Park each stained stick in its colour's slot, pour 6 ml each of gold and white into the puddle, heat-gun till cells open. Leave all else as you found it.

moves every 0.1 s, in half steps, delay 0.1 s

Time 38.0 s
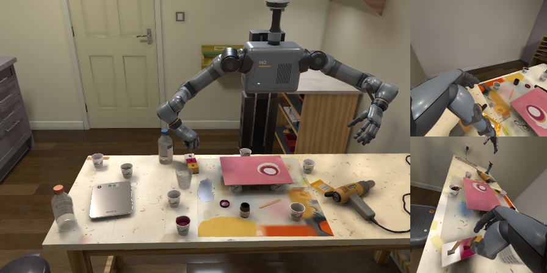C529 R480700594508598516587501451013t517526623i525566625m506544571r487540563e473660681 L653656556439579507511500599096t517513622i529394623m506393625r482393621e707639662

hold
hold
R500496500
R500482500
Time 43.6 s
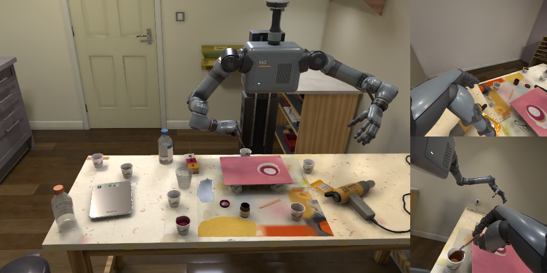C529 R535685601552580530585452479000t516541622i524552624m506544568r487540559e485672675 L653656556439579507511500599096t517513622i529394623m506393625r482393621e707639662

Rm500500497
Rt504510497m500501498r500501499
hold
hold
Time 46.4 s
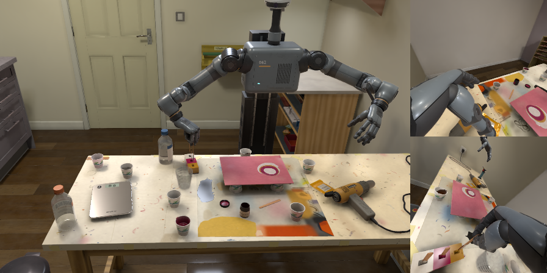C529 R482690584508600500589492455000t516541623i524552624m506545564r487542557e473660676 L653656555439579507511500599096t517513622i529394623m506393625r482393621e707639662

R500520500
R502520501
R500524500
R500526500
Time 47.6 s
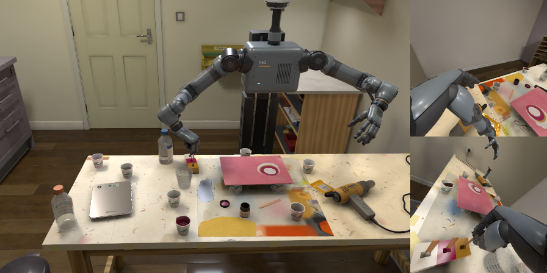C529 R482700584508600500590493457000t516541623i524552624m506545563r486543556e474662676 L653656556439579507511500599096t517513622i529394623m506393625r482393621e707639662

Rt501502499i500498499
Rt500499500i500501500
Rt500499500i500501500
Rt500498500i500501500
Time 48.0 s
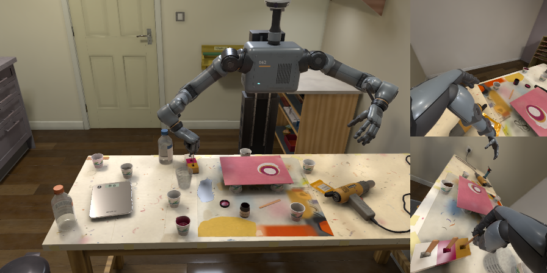C529 R482700584508600500590493457000t516540623i524554624m506545563r486543556e474662676 L653656556439579507511500599096t517513622i529394623m506393625r482393621e707639662

Rt500498500i500502500
Rt501492500i501507500m500499502r500499502
Rt501488500i501511500m500500506r500499505
Ri501510501m500501507r500499505
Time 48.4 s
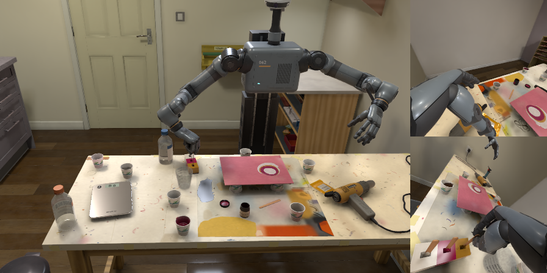C529 R482700584508600500590493457000t516535623i525559624m506544564r487542557e474662676 L653656556439579507511500599096t517513622i529394623m506393625r482393621e707639662

Rt500493501m500500506r500499505
Rm500500505r500499505
Rm500499504r500499505
hold
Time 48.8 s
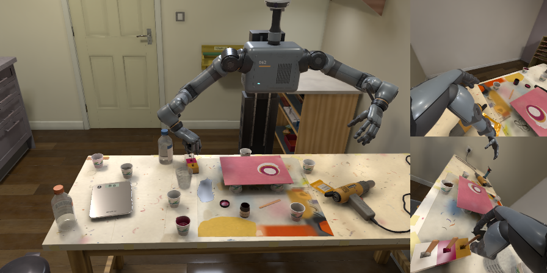C529 R482700584508600500590493457013t517526624i525567625m506544572r487541564e474662676 L653656556439579507511500599096t517513622i529394623m506393625r482393621e707639662

Rm500500502
R500496500
R499486502
R499472502
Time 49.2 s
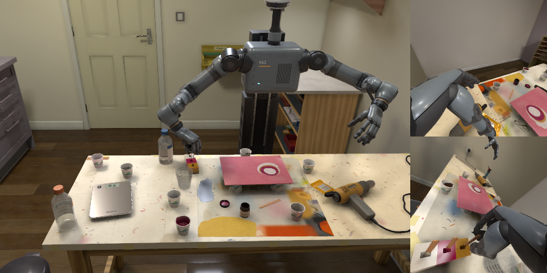C529 R482700584508600501590493457013t517525624i525567625m506544575r487540566e474662676 L653656556439579507511500599096t517513622i529394623m506393625r482393621e707639662

R500458500
R500450500
R500456500
R500468500
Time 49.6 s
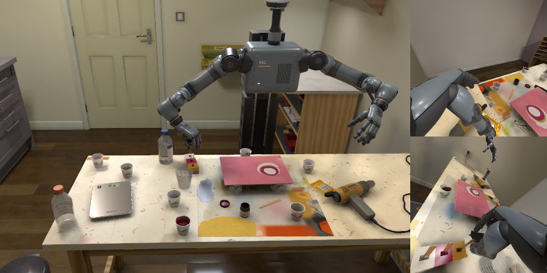C529 R482691584508600500590493457013t517525624i525567625m506544575r487540566e472659676 L653656556439579507511500599096t517513622i529394623m506393625r482393621e707639662

hold
R500496500
hold
hold
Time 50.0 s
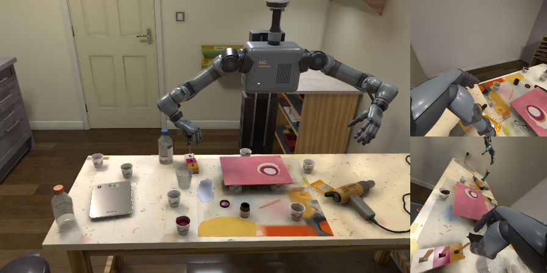C529 R482688584508600500590493457013t517525624i525567625m506544575r487540567e472659675 L653656556439579507511500599096t517513622i529394623m506393625r482393621e707639662

Ri500501500
Rt500495501i501507501m500500505
Rt500483502i502520502m500507525
Rt500471500i503528501m500532544
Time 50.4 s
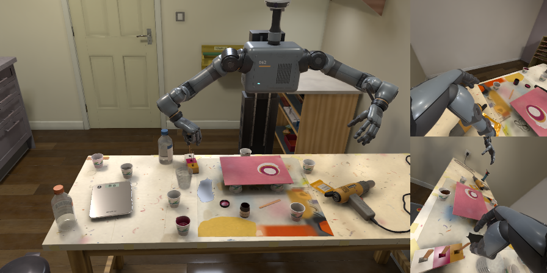C529 R482688584508600500590493457018t517523625i526571626m506544579r487540567e472659675 L653656556439579507511500599096t517513622i529394623m506393625r482393621e707639662

Rt500469497i503527498m500557541
Rt500478496i502519496m500554522
Ri501510497m500529503
Rm500512499
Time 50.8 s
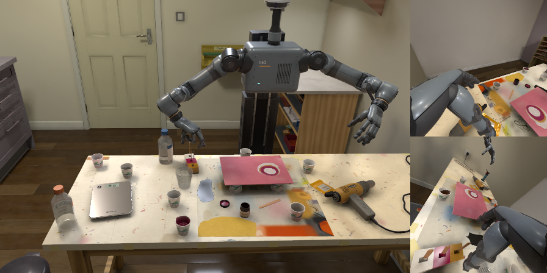C529 R482688584508600500590493457095t516490623i529603624m506600626r487540567e472659675 L653656556439579507511500599096t517513622i529394623m506393625r482393621e707639662

hold
hold
R514502503502494501500t500505501i500499500m500499500
R530504507504486500500t500513502i499494501m500493500
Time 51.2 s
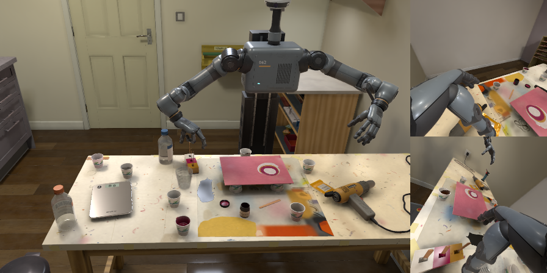C529 R482688584508600501590493457096t516488622i529606624m506607625r487540566e472659675 L653656556439579507511500599096t517513622i529394623m506393625r482393621e707639662

R550508513508478502500t500510501i499489501m500488500
R565510519510474503500t500507501i499490500m500488500
R573512521511470504500t500505500m500495500
R575512521514468503500i500500499m500495500
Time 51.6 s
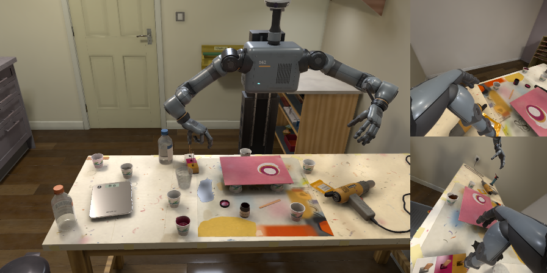C529 R494690587506600508596497472077t517499624i528592625m506594625r487540567e472659673 L653656556439579507511500599096t517513622i529394623m506393625r482393621e707639662

R578512520514468503500t500501500m500499500
R578512520512468502500t500504500i500499500m500496500r500500499
R577510522512468502500t500501500i500499500m500498500r500500501e493488462
R576510523514468503500t500503500r500500501e492484457
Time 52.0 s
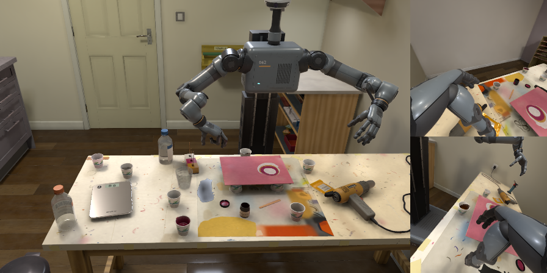C529 R510693592500598519600501496071t517503624i528592625m506591625r487540566e471658665 L653656556439579507511500599096t517513622i529394623m506393625r482393621e707639662

R576510523512468502500t500508500i500496500m500496500r500500498e497488451
R577512522513468500500t500499500i500499500m500500499r500500499e500486445
R575512521512468502500t500497500m500501500r500500501e511494442
R577512522512468502500i500501500r500500501e517498439
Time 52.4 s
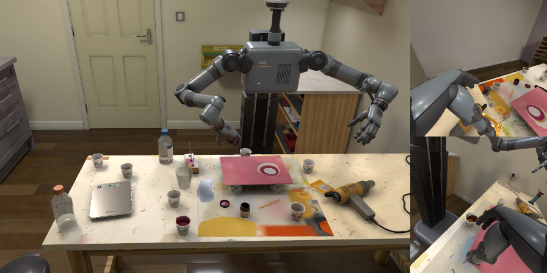C529 R527695597492596528598503521066t517506624i527589625m506589624r487540566e472655653 L653656556439579506511500599096t517513622i529394623m506393625r482393621e707639662

R579514522512468502500e522500435
R577516522512468502500e527498430
R574518520512470502500e534500434
R566520518511474501500e535500439
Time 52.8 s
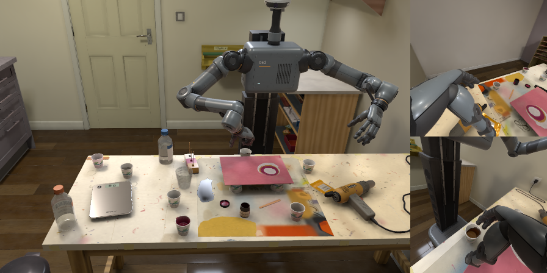C529 R543698602482592534590502544070t517504624i528590625m506590625r487540567e478655638 L653656556439579507511500599096t517513622i529394623m506393625r482393621e707639662

R541528513506484501500e522496460
R517530507503492499500e511498483
R504520502
hold
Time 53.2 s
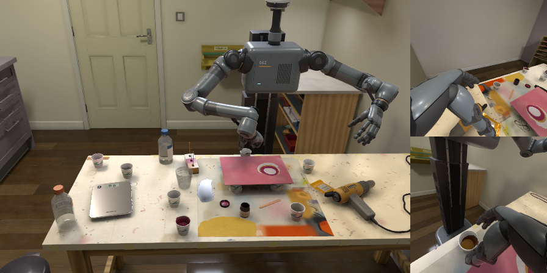C529 R551704604477590536584500554070t517504624i528590625m506590625r487540567e481655633 L653656555439579506511500599096t517513622i529394623m506393625r482393621e707639662

hold
hold
R500508509
R500520521
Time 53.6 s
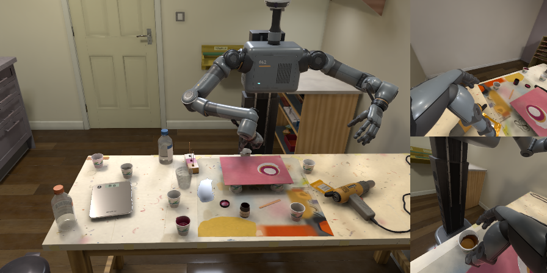C529 R551705604477591535584500554070t517504624i528590625m506590625r487540567e481655634 L653656556439579507511500599096t517513622i529394623m506393625r482393621e707639662

R499530527
R500534525
R498538520
R499536511
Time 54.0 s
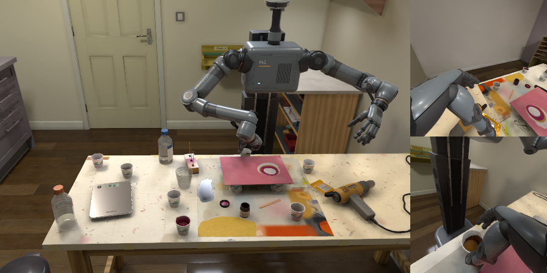C529 R551711610477591536584500554070t517504624i528590625m506590625r487540567e480657637 L653656556439579507511500599096t517513622i529394623m506393625r482393621e707639662

R497532505
R498526504
R499516502
hold
